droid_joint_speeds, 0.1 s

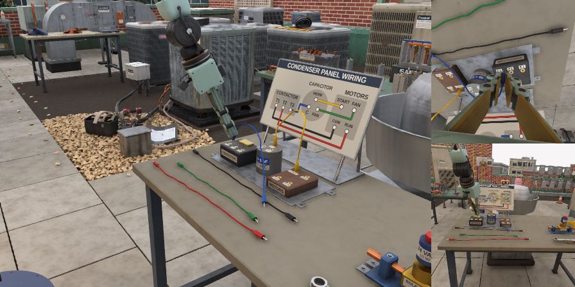R joints 29 50 110 -20 -6 14, 798 -405 129, 38 -17 -91, 38 92 -1, 10. Torso joints 256. Base. Camera 105 -1343 535, 52 77 -36, 83 -56 -1

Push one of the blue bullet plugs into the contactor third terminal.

[0.18, 0.09, 0.13, -0.53, -0.71, -0.19, 1.00, 0.000, 0.000, 0.000, 0.00]
